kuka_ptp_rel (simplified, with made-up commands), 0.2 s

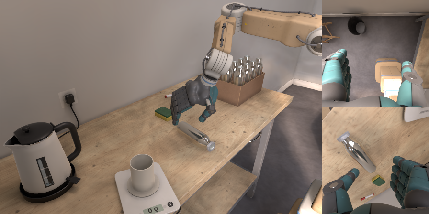R joints -17 97 123 66 -81 73, 334 -575 1037, 5 -38 -92, 78 -56 28, 99, tips 0 -64 181, 43 61 184, 14 61 184, -14 61 184, -43 61 184. L joints 50 13 58 15 -106 98, 653 242 950, 0 0 -100, 0 -100 0, 156, tips 0 97 180, 43 -93 183, 14 -93 183, -14 -93 183, -43 -93 183. Torso joints 605. Camera 967 -87 1513, -61 -63 -48, -71 70 -2

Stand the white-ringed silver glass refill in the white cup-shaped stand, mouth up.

R: PTP_REL {A1 0.36, A2 -0.22, A3 -0.89, A4 4.01, A5 0.58, A6 -8.92}
R: GRIP(99.7)
